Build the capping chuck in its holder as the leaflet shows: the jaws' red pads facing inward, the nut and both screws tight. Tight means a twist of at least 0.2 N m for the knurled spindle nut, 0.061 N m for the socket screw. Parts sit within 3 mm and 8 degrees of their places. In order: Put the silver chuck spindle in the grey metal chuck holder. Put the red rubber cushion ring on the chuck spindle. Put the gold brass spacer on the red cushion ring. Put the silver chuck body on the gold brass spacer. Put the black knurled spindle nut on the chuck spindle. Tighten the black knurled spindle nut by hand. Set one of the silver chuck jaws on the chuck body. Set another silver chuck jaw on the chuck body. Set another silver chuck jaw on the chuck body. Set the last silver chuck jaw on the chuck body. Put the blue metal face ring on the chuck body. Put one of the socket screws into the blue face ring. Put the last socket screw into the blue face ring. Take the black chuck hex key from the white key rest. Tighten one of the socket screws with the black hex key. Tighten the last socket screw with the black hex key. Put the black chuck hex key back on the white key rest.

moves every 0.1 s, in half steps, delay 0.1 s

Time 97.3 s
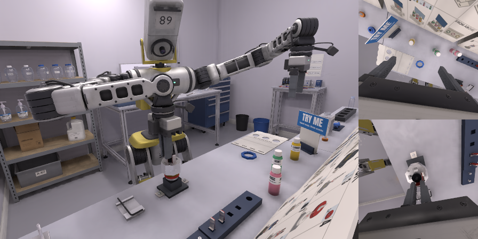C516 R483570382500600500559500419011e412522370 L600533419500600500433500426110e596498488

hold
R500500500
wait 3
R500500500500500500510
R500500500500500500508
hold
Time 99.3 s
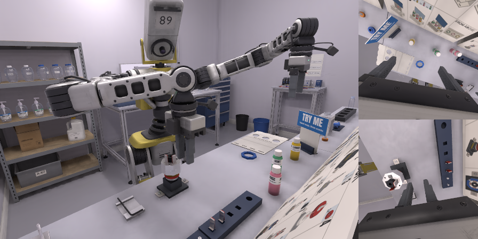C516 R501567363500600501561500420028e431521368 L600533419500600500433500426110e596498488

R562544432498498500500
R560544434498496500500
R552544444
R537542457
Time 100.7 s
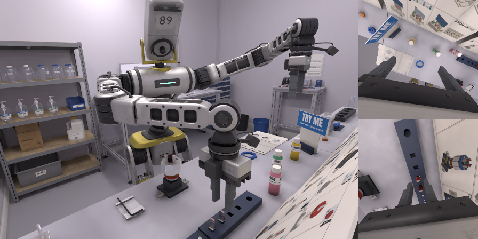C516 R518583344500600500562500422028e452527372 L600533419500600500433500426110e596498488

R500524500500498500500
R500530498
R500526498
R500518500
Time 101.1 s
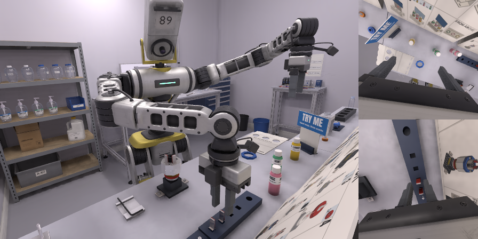C516 R518588344500600500563500422028e452529373 L600533419500600500433500426110e596498488

hold
R500504500
R500500500500500500472
R500500500
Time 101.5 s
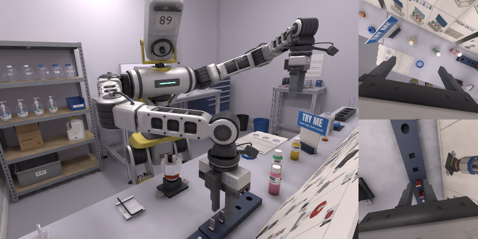C516 R518590344500600500563500422028e452530373 L600533419500600500433500426110e596498488

hold
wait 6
R500500498
hold
hold
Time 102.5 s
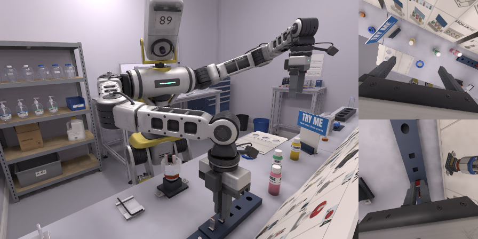C516 R518590344500600500563500422011e452530373 L600533419500600500433500426110e596498488

hold
R502488500
R500474502500502500500
R496450506500506500500
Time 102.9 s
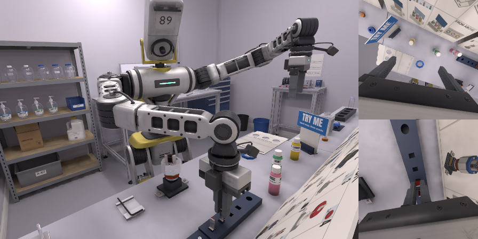C516 R518588344500600500562500422011e452529373 L600533419500600500433500426110e596498488

R488434514500514500500
R475430531500534500500
R462436549500552500500
R452442560502564500500
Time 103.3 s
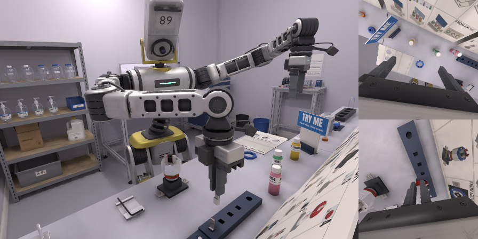C516 R513573350500600499542499409011e444523370 L600533419500600500433500426110e596498488

R448446566502570500500
R448448568502572500500
R448448568502574500500
R446450568502574500500
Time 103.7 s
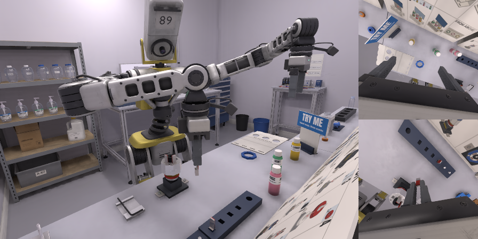C516 R503563363501600499498499400011e433520368 L600533419500600500433500426110e596498488

R446456568502572502500e454476500
R448470568502572502500e456476503
R450486566502572500500
R452504562502568500500
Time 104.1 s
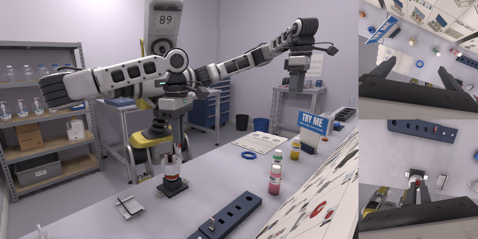C516 R491555379500600499441499419011e421515369 L600533419500600500433500426110e596498488

R458516553502558500500
R473526535502538500500
R487528520502520502500
R496520508
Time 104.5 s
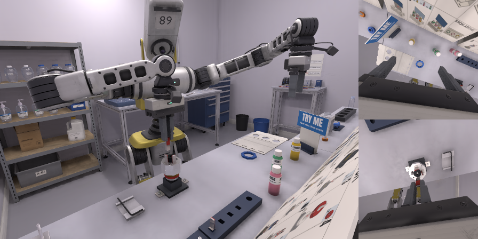C516 R484559387500600499420500440011e416516369 L600533419500600500433500426110e596498488

hold
hold
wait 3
R500502500
R500506500
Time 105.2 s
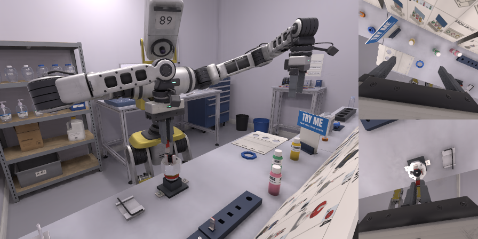C516 R484560388500600500419500441011e416517369 L600533419500600500433500426110e596498488

R500510500
R500510502
R500510502
R500510500
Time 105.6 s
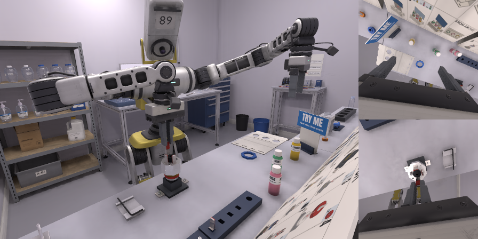C516 R484562388500600500419500441011e415518369 L600533419500600500433500426110e596498488

R500512500502500498500
R500512500
R500510500500500500500
R500510500
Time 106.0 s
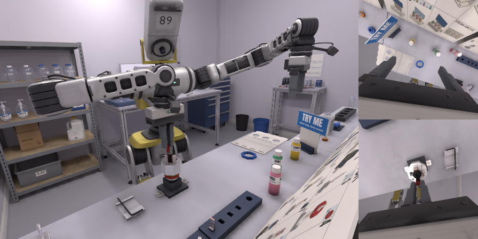C516 R484565388500600501419501441011e415519369 L600533419500600500433500426110e596498488

R500512500
R500512500
R500510500
R500510500
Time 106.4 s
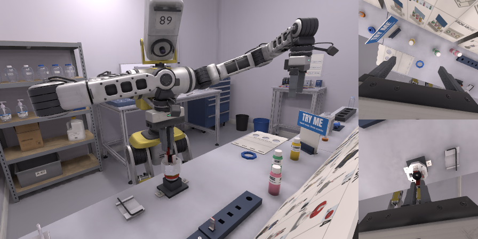C516 R484567388500600500419500441011e415521369 L600533419500600500433500426110e596498488

R500510500
R500510500
R500510500
R500510500
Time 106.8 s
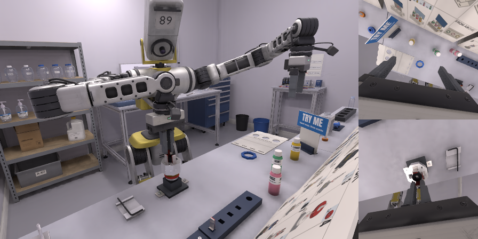C516 R484570388500600500419500441011e415522369 L600533419500600500433500426110e596498488

R500508500
hold
hold
R500500500
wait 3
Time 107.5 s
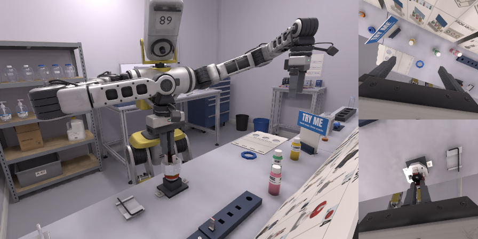C516 R484571388500600500419500441011e415522369 L600533419500600500433500426110e596498488

R500500500500500500510
R500500500500500500508
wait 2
R500498500
R500490500
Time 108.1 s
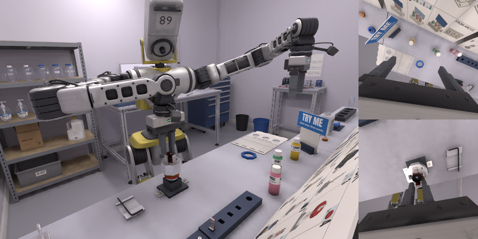C516 R484571388500600500419500441019e415522369 L600533419500600500433500426110e596498488

R502478496500504500500
R506466486500512500500
R515466470500524500500
R528478451500542500500
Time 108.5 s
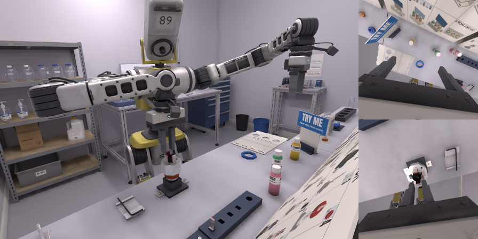C516 R485566387500600500417500445019e415520369 L600533419500600500433500426110e596498488

R536492435500558500509
R540504427500564500500
R541514425500566500500
R541524425500568500500
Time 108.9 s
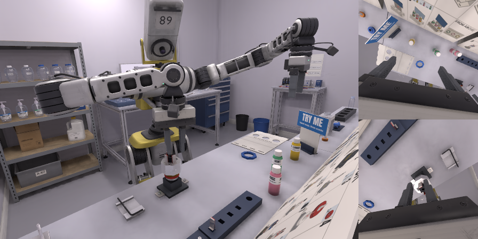C516 R493564372500600501401500487028e423519368 L600533419500600500433500426110e596498488

R543532423498568500500
R543538423498566500500
R543538425498566500500
R541538425498566500500
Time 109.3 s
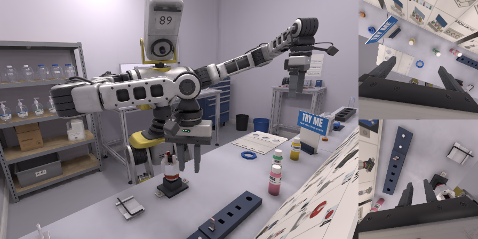C516 R502571355500600501407499537028e433522368 L600533419500600500433500426110e596498488

R538538427498564500500
R534540437498556498500
R528538451498542498500
R517532473498524500500
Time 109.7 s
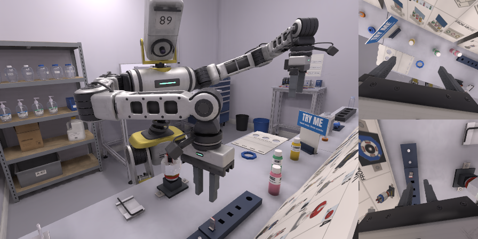C516 R509578342500600501429499570028e442524370 L600533419500600500433500426110e596498488

R508522488498510500500
R502512496
hold
hold
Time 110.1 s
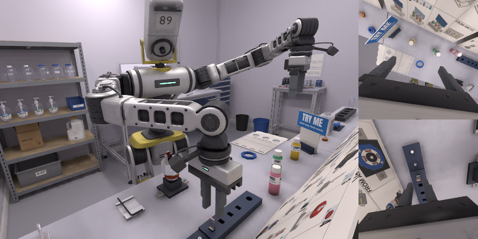C516 R511583338500600500438500578028e447527371 L600533419500600500433500426110e596498488

hold
hold
R500506500
R500514500
R500524500
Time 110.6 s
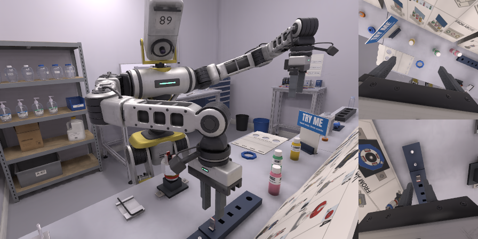C516 R511584338500600500437500578028e447527371 L600533419500600500433500426110e596498488

R500530502
R500526502
R500518500
hold
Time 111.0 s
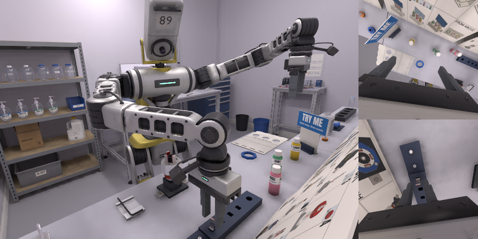C516 R511590339500600500437500578028e447530371 L600533419500600500433500426110e596498488

R500504500
R500500500500500500472
R500500500
hold
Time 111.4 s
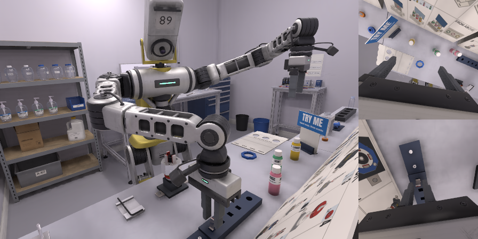C516 R511590339500600500437500578011e447530371 L600533419500600500433500426110e596498488

hold
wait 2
R500488500
R500474500
R498452504500494500500
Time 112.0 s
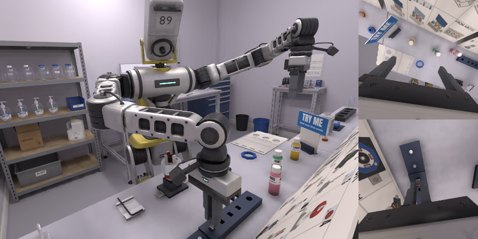C516 R511588339500600500437500578011e447530371 L600533419500600500433500426110e596498488

R496436510500484500500
R491442520502464500500
R487456530502446500500
R483468535500434500500
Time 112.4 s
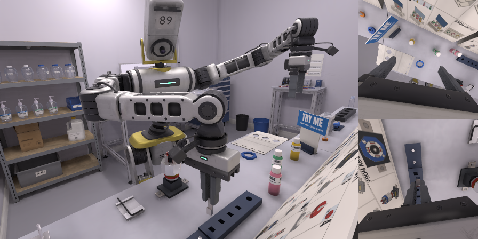C516 R510577342500600500423500564011e444524370 L600533419500600500433500426110e596498488

R483472539500428500500
R483474539500426500500
R483474539500426500500
R483474539500428500500
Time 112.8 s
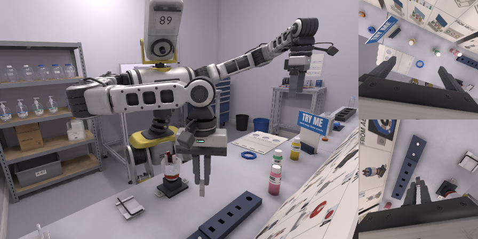C516 R506570351501600500400501509011e435521369 L600533419500600500433500426110e596498488

R483474541500428502500
R483474539500426502500
R483474539502426500500
R483474539502428500500e480486499
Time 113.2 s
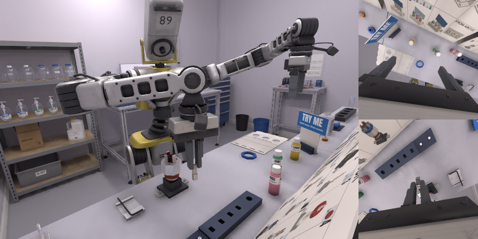C516 R502565359500600500408500461011e432519368 L600533419500600500433500426110e596498488

R483476539500428500500e482486499
R483476539500426500500e482486501 Le500502500
R481476539500426500500
R481474539500428502500
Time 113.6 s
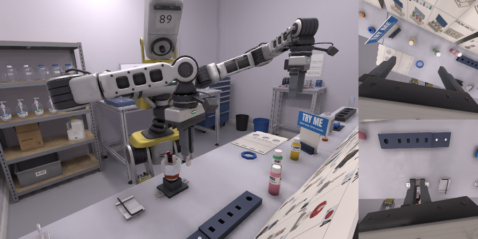C516 R498559368501600500448500415011e426516368 L600533419500600500433500426110e596498488

R483474539500428502500
R483484539500426500500
R483490539500426500500
R483496541502428500500
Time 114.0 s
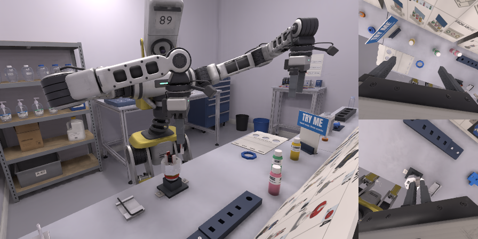C516 R494555377500600499501499400011e424515368 L600533419500600500433500426110e596498488

R483500539502428500500
R485508538500430500500
R485518534500438502500
R491526524500458502500
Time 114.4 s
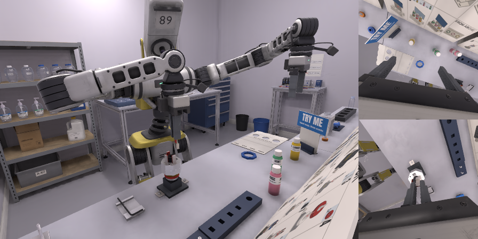C516 R490556385500600500550500413011e422517368 L600533419500600500433500426110e596498488

R496528512500478500500
R498518504
hold
R500502500500500500500
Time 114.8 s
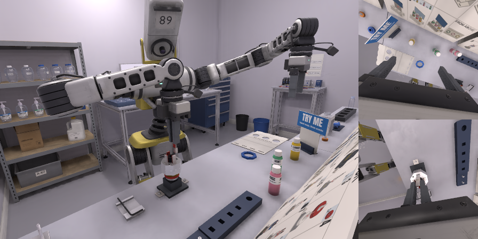C516 R490560387500600500558500419011e421519368 L600533419500600500433500426110e596498488

hold
R500500500
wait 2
R500500500
R500502500
R500506500
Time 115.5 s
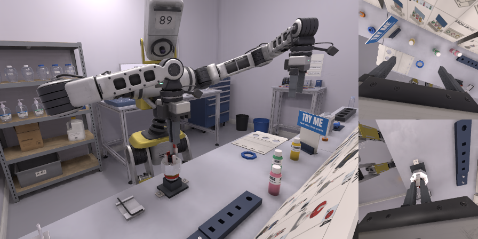C516 R490561387500600500558500419011e421519368 L600533419500600500433500426110e596498488

R498508500
R498510500
R500512500
R500512500
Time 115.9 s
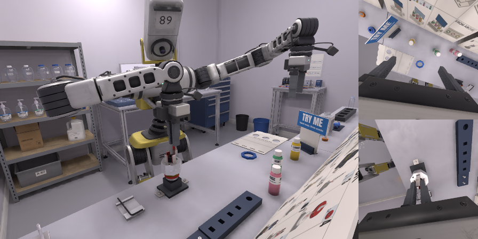C516 R490563387500600500558500419011e421520368 L600533419500600500433500426110e596498488

R500510500
R500510500
R500510500
R500510500
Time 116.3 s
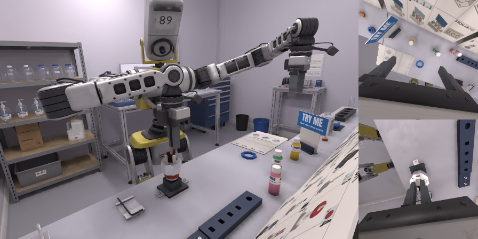C516 R490565387500600500558500419011e421521368 L600533419500600500433500426110e596498488

R500510500
R500510500
R500510500
R500512500
